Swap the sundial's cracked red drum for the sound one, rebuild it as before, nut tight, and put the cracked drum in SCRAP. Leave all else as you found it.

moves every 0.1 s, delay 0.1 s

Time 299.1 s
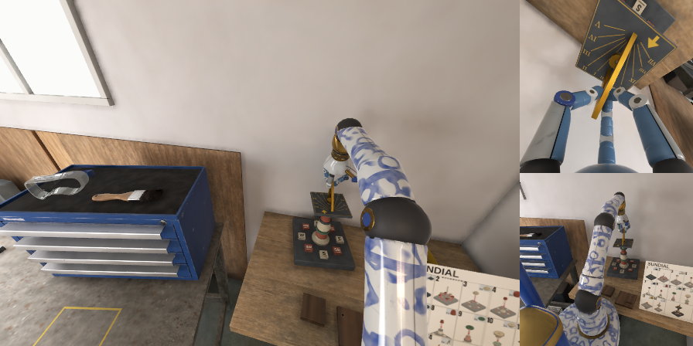C532 R570608401506596526401504511001t500487646i504503645m495504644e556561305

R499501500
R499498500
R499496500499499500500
R499496500
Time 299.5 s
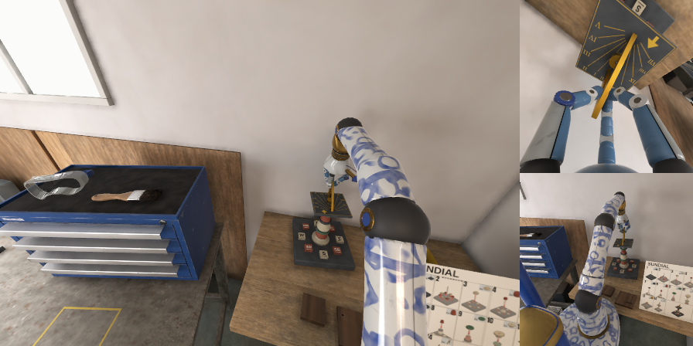C533 R570608401506597525401504510001t500487646i504503645m495504644e556562306

hold
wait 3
R499498500t500521488i479485483m520488483
Rt500501500i499500500m501500500
R499499500t500499500i501500500m499500500
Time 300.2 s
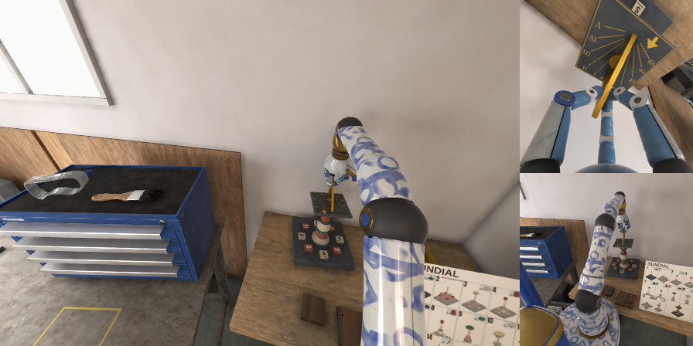C533 R570608401506597525401503510003t500486646i505504646m494504644e556562306

Rt500499500i501500500m499501500
Rt500499499i501500499m499501499
Rt500499499i502501499m499501499
Rt500492499i511506500m491505501
Rt500485499i516509500m485508501
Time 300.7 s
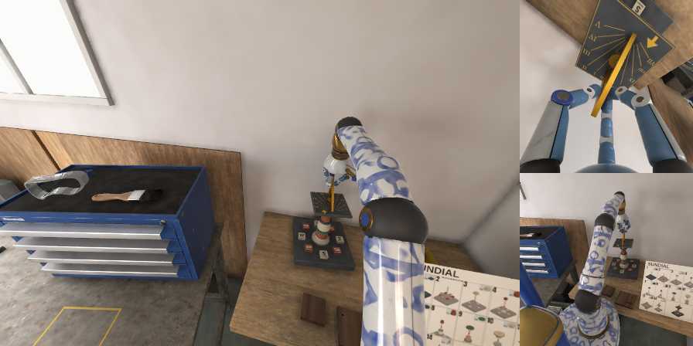C533 R570608401506597525401504510009t500482646i507505646m492506644e556562306

Rt500484500i517509501m484509502
Rt500492500
Rt500500501
Rm497501500
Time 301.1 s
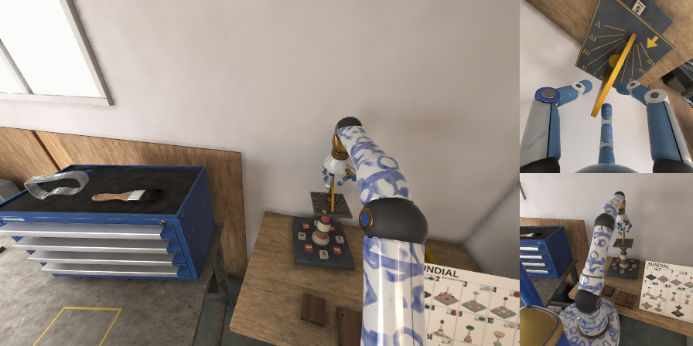C533 R570608401506597525401504510043t500467646i524514647m476514646e556562306

R500498500
R500490499t500501500m499500500
R500481499
R500475500501500500500
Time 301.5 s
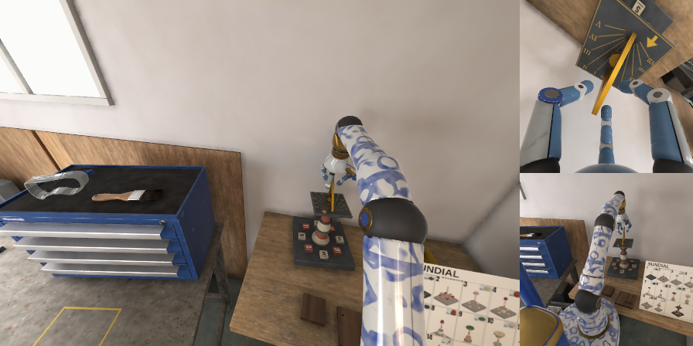C533 R570605401506597525401504510044t500470647i526515647m475515646e556563307

R503474498501501500500t500498500i503501500m497502501
R516477488500506500500t500492500i507504500m493504501
R531484477498512501500t500488500i510506500m490506500
R542499470497517501500
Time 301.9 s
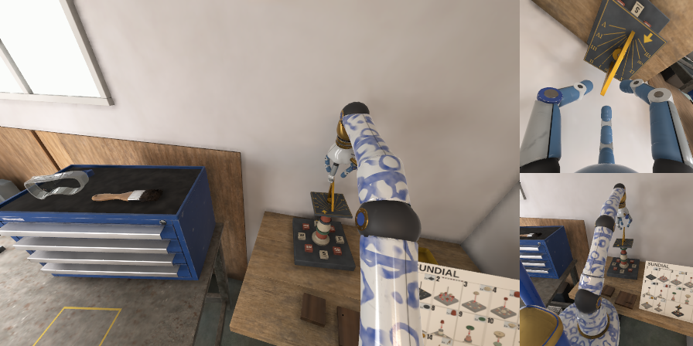C533 R575595398507596525401504516052t500465647i529517647m471517647e558563306

R544516468497520501500t500495500
R542529469497522502500
R540536471496525502500
R537541474496526502500m499500500
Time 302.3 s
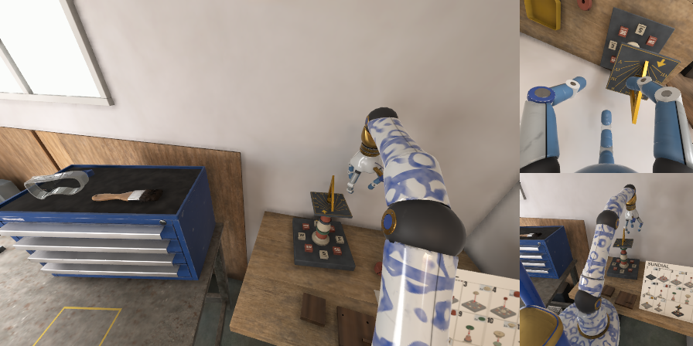C533 R593603385511598518411502545067t500458647i536521647m464521646e562556296

R534545476496528503500
R530547478497528504500
R529550480497529504500
R527552481497529504500
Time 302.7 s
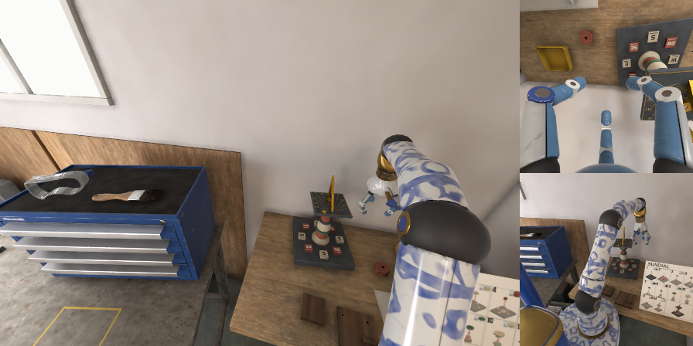C533 R607623374511599508436501577067t500458647i536521647m464521646e566557296

R525552483498528504500
R523554484499527504500
R520556485500526504500
R519557486500525504500
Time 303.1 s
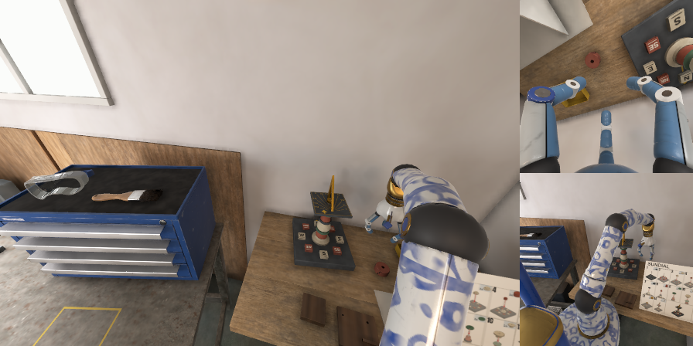C533 R618646367506600501473501596067t500458647i536521647m464521646e573563300

R518556487500523503500
R517555488500519503500
R514551490501515502500
R510539493501511501500
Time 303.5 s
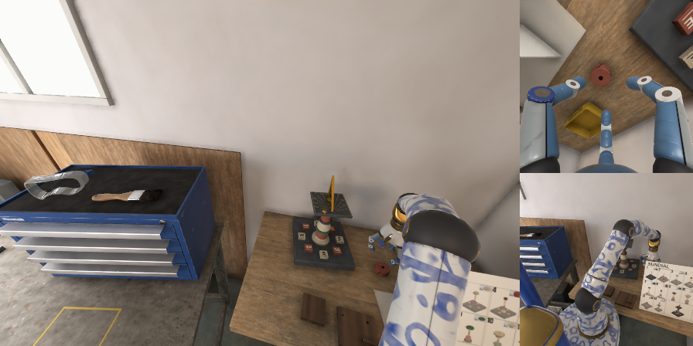C533 R625671361501600500505500600067t500458647i536521647m464521646e580572305

R506525496501506501500
R502512498
R500503499500501500500
hold
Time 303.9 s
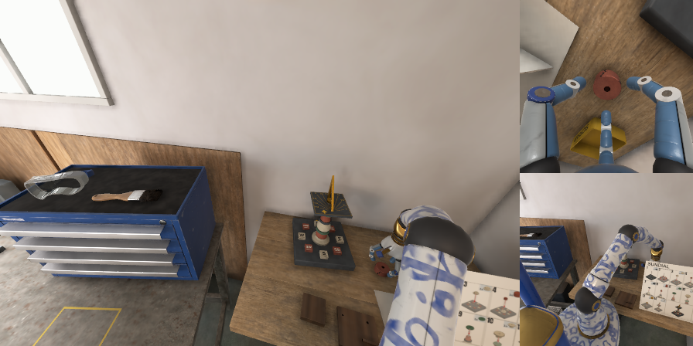C533 R627680360499600500513500599067t500458647i536521647m464521646e582575306

hold
hold
R501507501
R502515502
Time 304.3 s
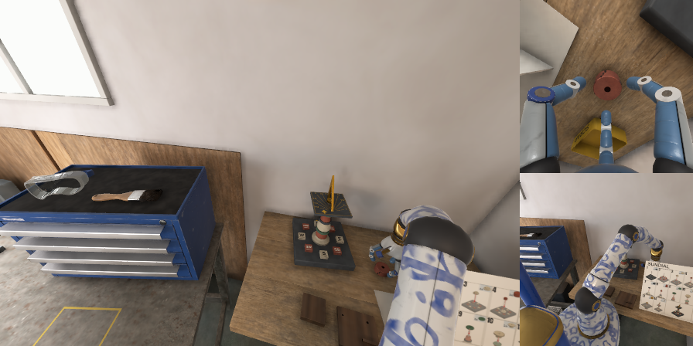C533 R627681360500600500514500599067t500458647i536521647m464521646e583576307

R501519502
R500518501
R500510500
hold
